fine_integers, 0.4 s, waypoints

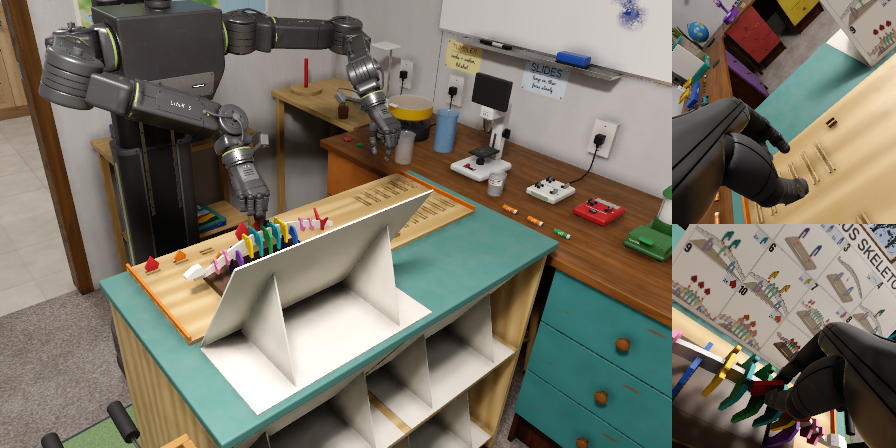R 561 -49 142, 5 0 -100, 99 -12 5, 0, tips 13 30 105, 14 45 106, 5 37 56, -8 35 50, -18 34 45. L 517 340 176, 0 0 -100, -100 0 0, 18, tips 12 -18 105, 13 -61 106, 5 -36 62, -8 -33 56, -18 -33 50. Base. Camera 1406 -574 721, -65 57 -51, 64 77 4
56123,-4855,14152,23322,20572,633,0,1317,2983,10475,1424,4520,10611,514,3654,5591,-806,3488,4990,-1810,3430,4462,51716,34036,17620,-22227,22194,-18,1783,1245,-1810,10474,1255,-6067,10558,550,-3638,6224,-812,-3340,5574,-1780,-3304,5016,0,0,0

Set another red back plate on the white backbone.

56111,-4937,15368,23328,20573,636,761,1293,2238,10487,1358,5308,10548,514,3654,5691,-806,3488,5090,-1810,3430,4562,51722,34030,17621,-22228,22195,-15,1796,1250,-1774,10472,1212,-6119,10549,547,-3647,6242,-815,-3333,5569,-1761,-3262,4996,5,-18,-1
